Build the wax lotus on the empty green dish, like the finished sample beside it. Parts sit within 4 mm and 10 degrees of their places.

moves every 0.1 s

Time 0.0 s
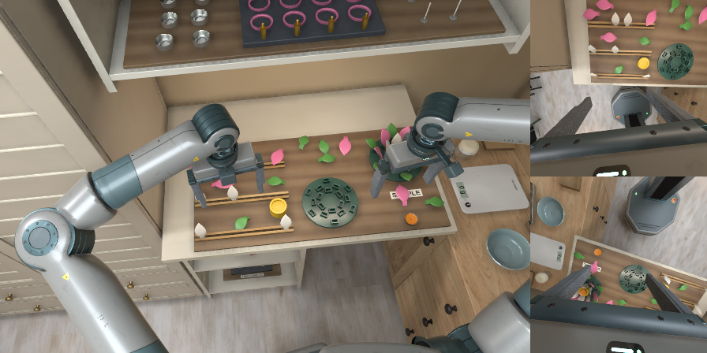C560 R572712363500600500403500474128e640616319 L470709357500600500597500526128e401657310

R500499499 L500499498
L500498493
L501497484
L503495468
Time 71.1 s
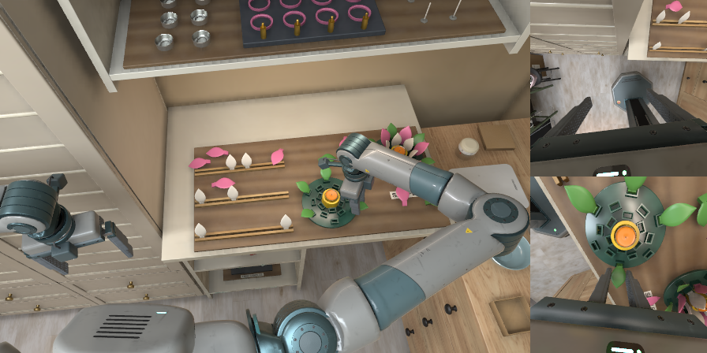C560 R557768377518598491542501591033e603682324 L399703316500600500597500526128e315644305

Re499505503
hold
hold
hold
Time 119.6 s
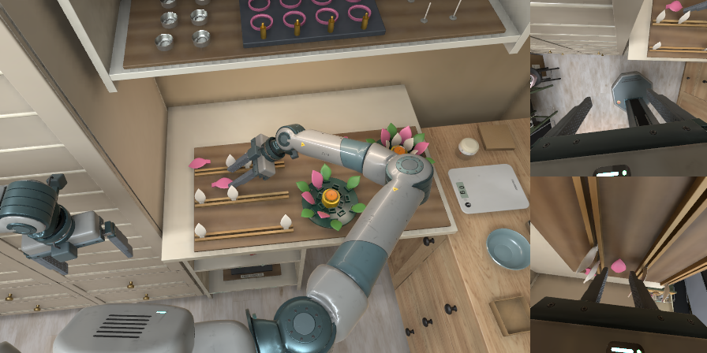C560 R459769404429570493510500400049e572699359 L399703316500600500597500526128e315644305

R482514498501499502500
R482514497
R486511497
R490508497
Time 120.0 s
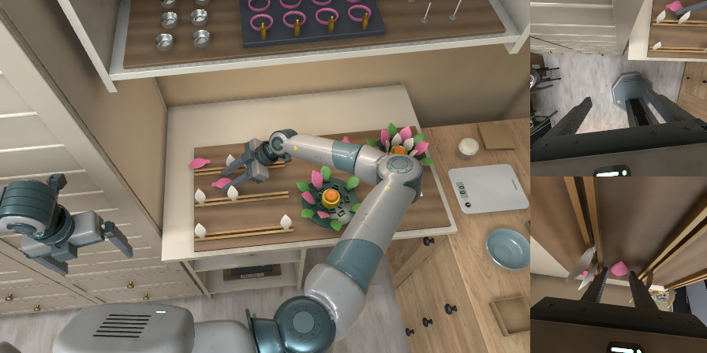C560 R453774404427568493511501401049e568703362 L399703316500600500597500526128e315644305

R494504498
hold
hold
R500499499
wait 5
R501499499
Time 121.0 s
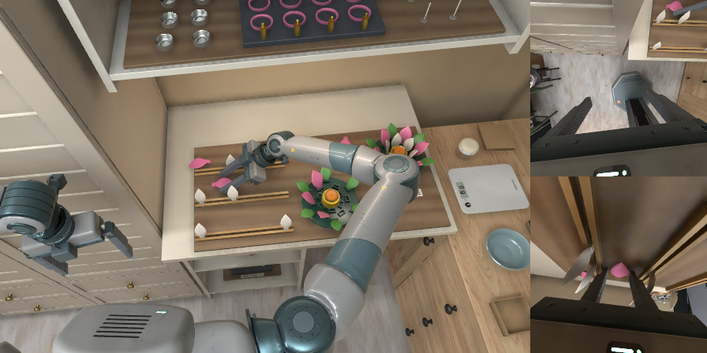C560 R451775404427568493510501401049e567703362 L399703316500600500597500526128e315644305

hold
hold
hold
R499499499500500500497
R499499499500500500496
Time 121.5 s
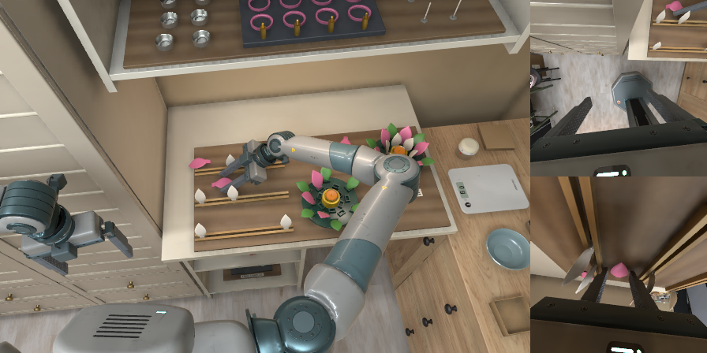C560 R452775404427568493510501401046e568703362 L399703316500600500597500526128e315644305

R499499499500500500497
hold
R500499498500500500497
hold
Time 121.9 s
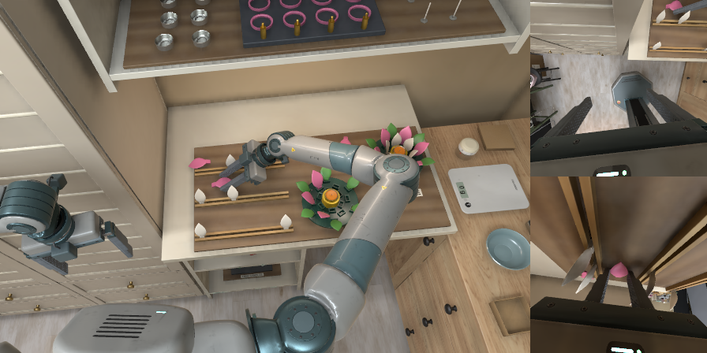C560 R451775404427568493510501401040e567703362 L399703316500600500597500526128e315644305

R500499499500500500497
R500499499
R500498499
R500493499
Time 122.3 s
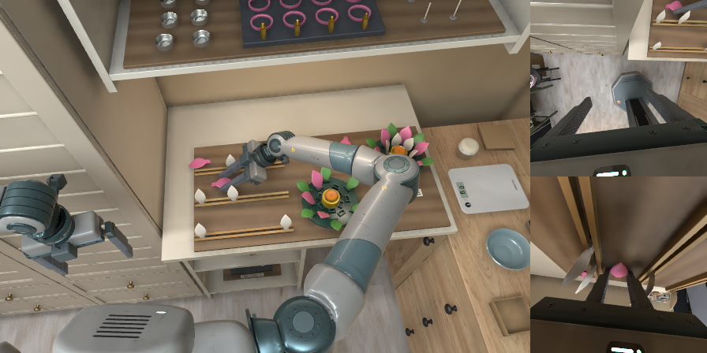C560 R452775404427568493510500401039e567703362 L399703316500600500597500526128e315644305

R500486499
R500475499
R500464499501500500500
R504451499504498498500
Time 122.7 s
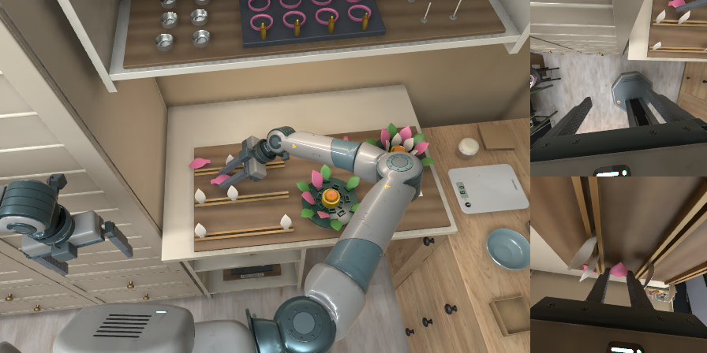C560 R452768404427568493510501401039e569700362 L399703316500600500597500526128e315644305

R511443498507496495500
R527440498512492490500
R545444498516489486500
R562454498520486482500
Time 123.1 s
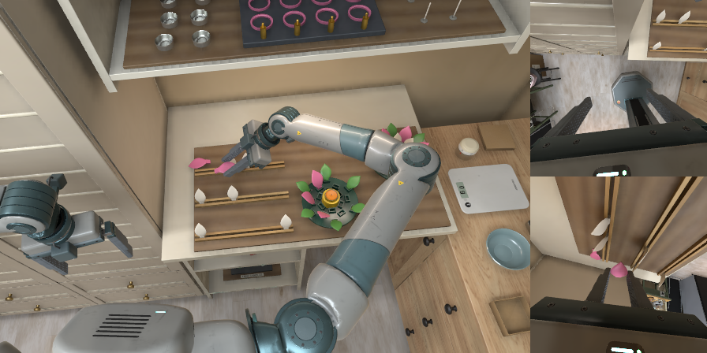C560 R459749404435576496518511402039e574687359 L399703316500600500597500526128e315644305

R574465497522483479500
R582477497523480476500e529473473
R586487498522478474500
R588497498521477472500
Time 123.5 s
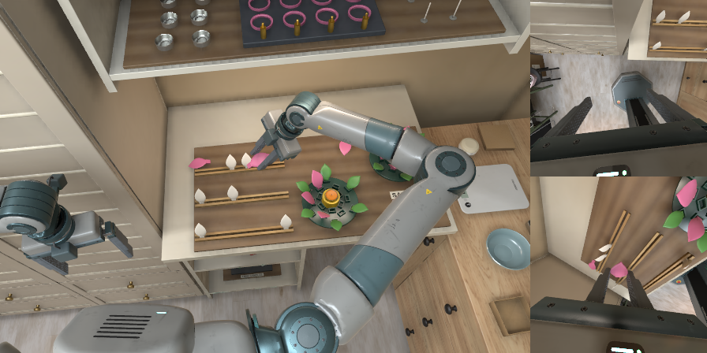C560 R486740402457590507544527414039e585678349 L399703316500600500597500526128e315644305

R588504498520476471500
R588511497518476470500
R587517497515476470500e524504472
R585524497512478471500e524509471
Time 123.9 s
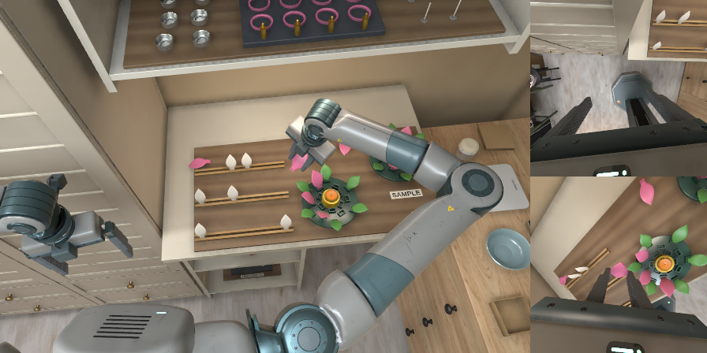C560 R516743401486597519573523436039e594678338 L399703316500600500597500526128e315644305

R581530498510479473500e521510472
R569538497507483477500e517516477
R553541498505486481500e511513484
R532535498503491487500e506511493
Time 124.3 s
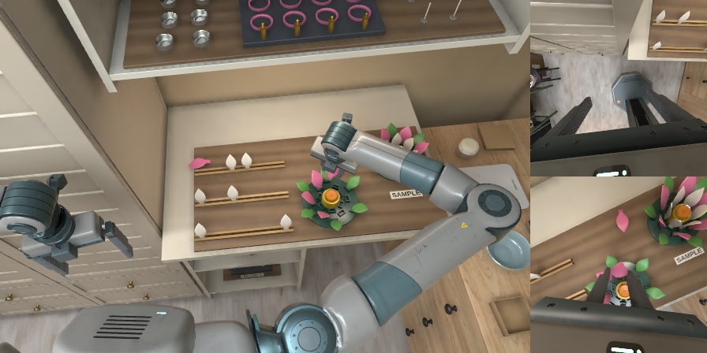C560 R540755400508596527589505455039e601682329 L399703316500600500597500526128e315644305

R515523498
R504511498
hold
hold
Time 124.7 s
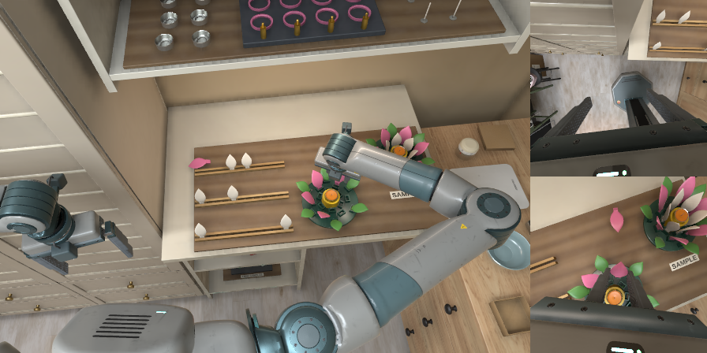C560 R544761400513595528591500459039e601684328 L399703316500600500597500526128e315644305

hold
R499501499
R499503499
R499508499500500501500
R499510499
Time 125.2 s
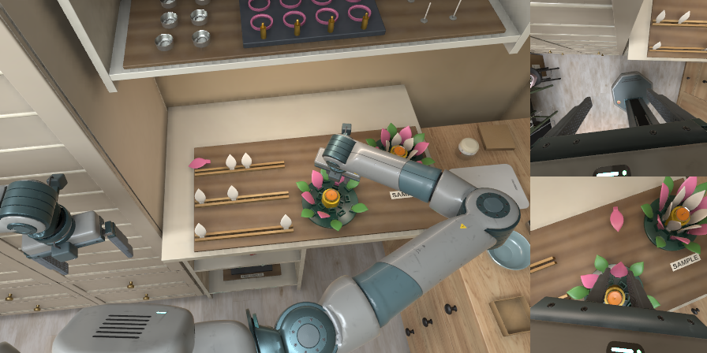C560 R544763400513595528591500459039e601684328 L399703316500600500597500526128e315644305

R499510498
R499508499
hold
hold
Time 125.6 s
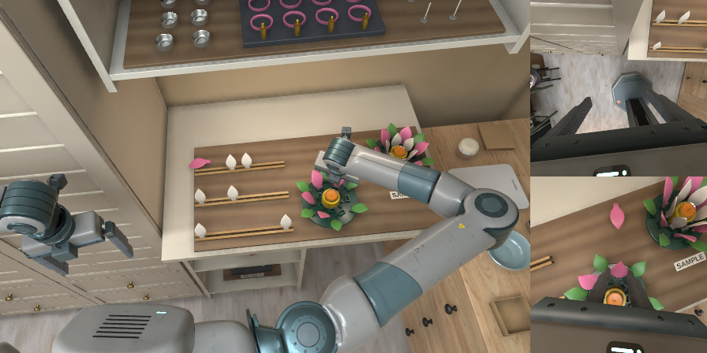C560 R544766400512595528591501459039e601685328 L399703316500600500597500526128e315644305

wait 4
R499498498
hold
hold
hold
R499499499500500500510
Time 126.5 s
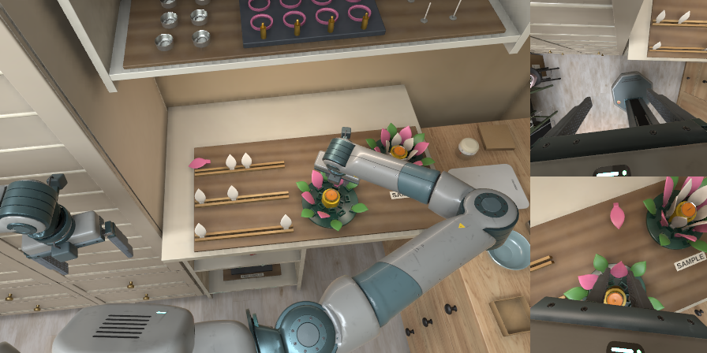C560 R544766400512595528591501459039e601685328 L399703316500600500597500526128e315644305

hold
hold
hold
R499496498
R499491496
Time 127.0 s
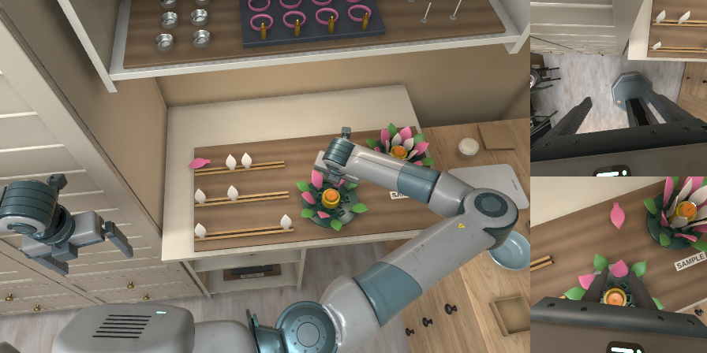C560 R544766399512595528591501459049e601685328 L399703316500600500597500526128e315644305

R499479498501499499500
R500465503503498499500
R504461519507494499500
R510470541510491498500
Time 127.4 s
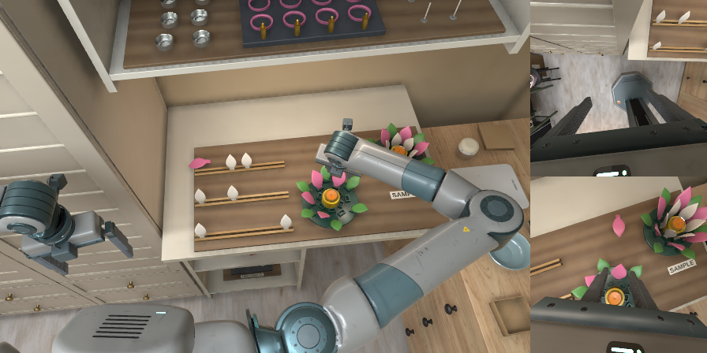C560 R544755403512594533593502463049e602684327 L399703316500600500597500526128e315644305

R516487560513488497500
R519506570515487496500e494501509
R518521566515487496500e493504511
R515533557514488496500e492507513
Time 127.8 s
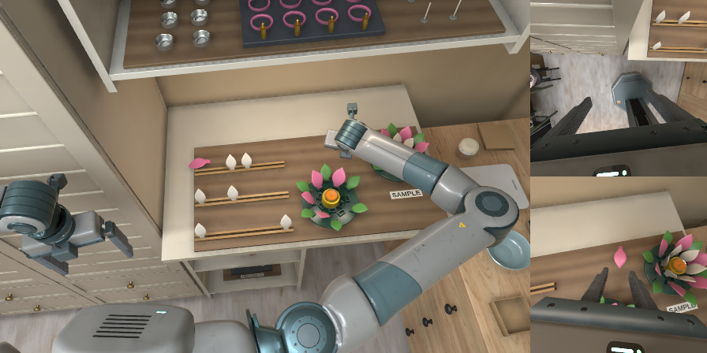C560 R551758425510587549597502477049e600684329 L399703316500600500597500526128e315644305

R510534541511491496500
R506528525
R502517512504497499500
hold
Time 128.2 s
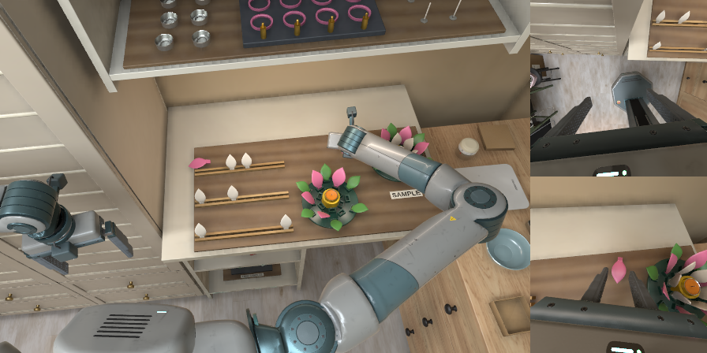C560 R554767434509583556599501483049e598686332 L399703316500600500597500526128e315644305

R500502500
R500500499501500500500
hold
hold
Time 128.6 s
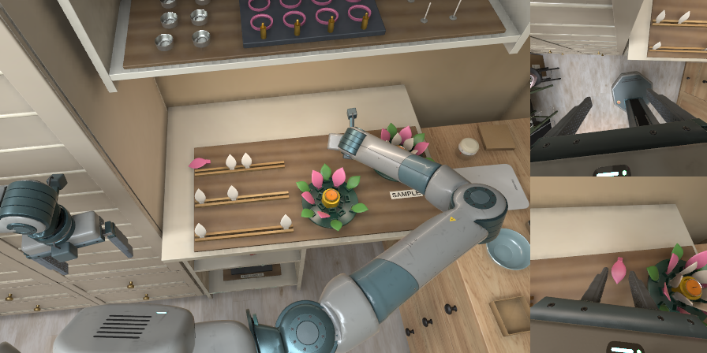C560 R554768434509582556599501484049e598687332 L399703316500600500597500526128e315644305

R500506504499500500500
R501513508
R501517511
R501517511499500500500
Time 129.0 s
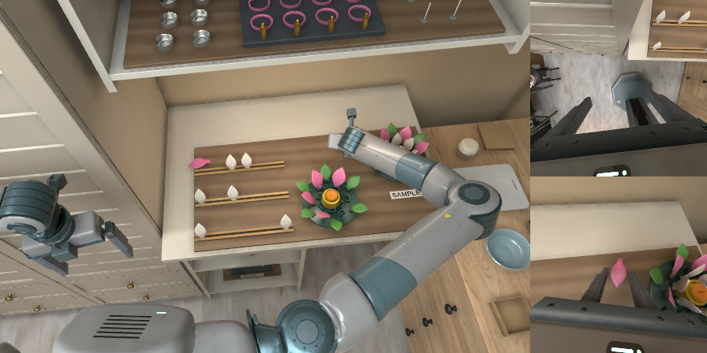C560 R554772437508583555599501484049e597688335 L399703316500600500597500526128e315644305

R501514509
R501509506
R500504503
R499501500
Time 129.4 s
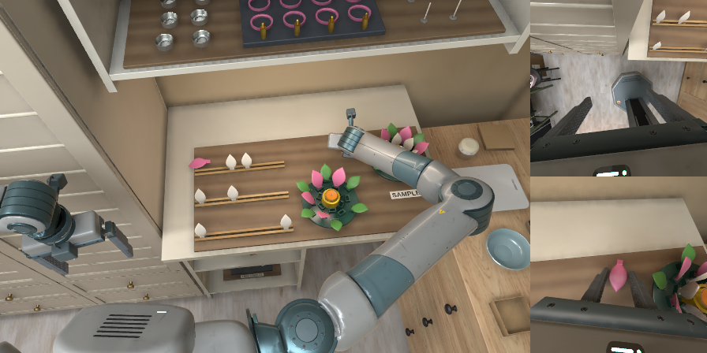C560 R555776440508583555599501484049e595689337 L399703316500600500597500526128e315644305

hold
hold
R499498499500500500497
R499498499500500500496
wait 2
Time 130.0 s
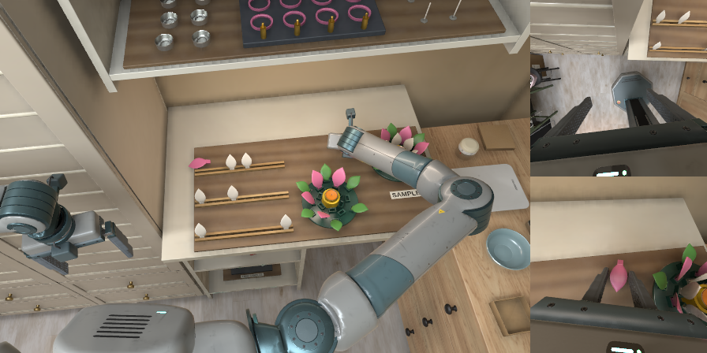C560 R555776440508583555599501483045e595689338 L399703316500600500597500526128e315644305

hold
R500499499501500500497
hold
R500499498500500500497
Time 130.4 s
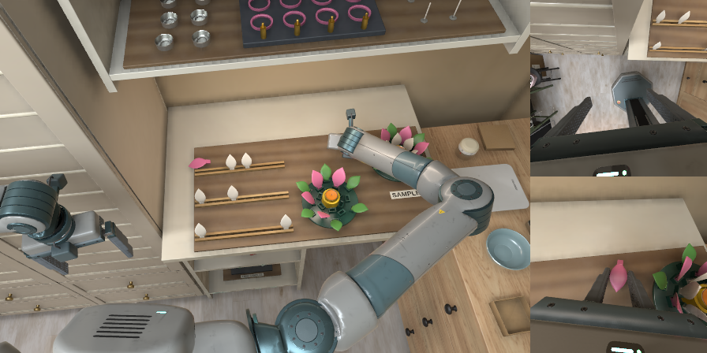C560 R555776440508583555599501483040e595689337 L399703316500600500597500526128e315644305

hold
R499498499500500500497
R499498499
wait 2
R500493499
